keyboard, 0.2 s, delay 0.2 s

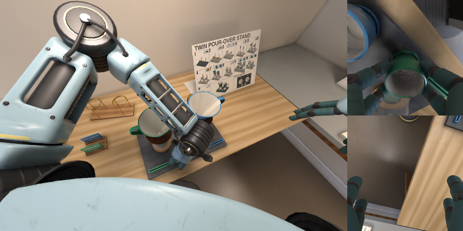R 432 321 158, 0 100 0, -63 0 77, 112, tips 19 -66 131, 19 66 132, -19 66 132, -19 -66 131. L 19 498 129, -18 98 7, -38 0 -92, 37, tips 19 26 131, 19 -27 131, -19 -28 131, -19 29 131. Base. Head 12 57. Camera 1342, 0 84 54, 100 0 0

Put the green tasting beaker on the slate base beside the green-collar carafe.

R> x1 L> z16 thumb 0 9 0 index 0 -8 0 middle 0 -8 0 ring 0 8 0
